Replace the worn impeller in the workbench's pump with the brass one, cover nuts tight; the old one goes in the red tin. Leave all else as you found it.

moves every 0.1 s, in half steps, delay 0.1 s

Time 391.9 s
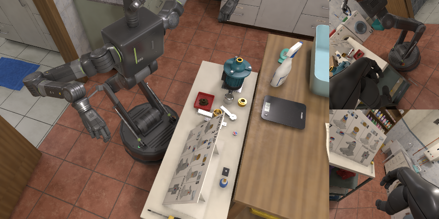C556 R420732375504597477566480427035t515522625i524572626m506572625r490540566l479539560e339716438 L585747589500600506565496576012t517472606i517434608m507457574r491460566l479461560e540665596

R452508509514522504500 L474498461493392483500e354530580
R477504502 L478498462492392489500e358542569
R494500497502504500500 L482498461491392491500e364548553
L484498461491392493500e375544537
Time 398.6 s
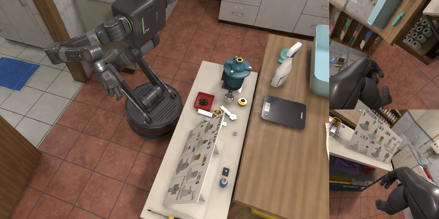C556 R430734432501599484564487424035t515522625i524572626m506572625r490540566l479539560e349716491 L589731639515596522412503547012t517472606i517434608m507457574r491460566l479461560e504717684

L536498465523500498500e549434496
L535504461525500498500e556440491
L534510455525502498500e559444487
L532518448523504498500e564452482
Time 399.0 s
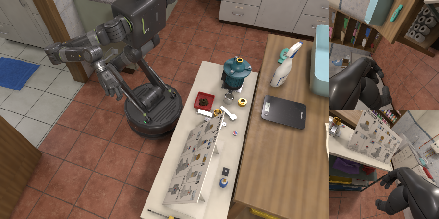C556 R430734432501599484564487424035t515522625i524572626m506572625r490540566l479539560e349717491 L595731633516592537412497547012t517472606i517434608m507457574r491460566l479461560e514705683

L531528442521506497500e567458476
L530538436519508497500e569464473
L527550433519512497500e575476463
L523564433520516499500e575486461
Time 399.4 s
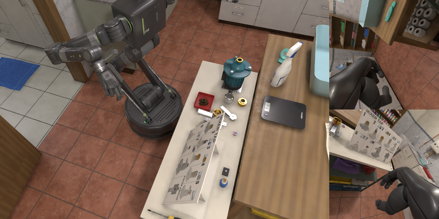C556 R430734432501599484564487424035t515522625i524572626m506572625r490540566l479539560e349717491 L601736623519586548414492550012t517472606i517434608m507457574r491460566l479461560e528697679

L518582438524518502500e578502456
L514604448530522505500e576512453
L511622459537528508500
L502642474545536511500
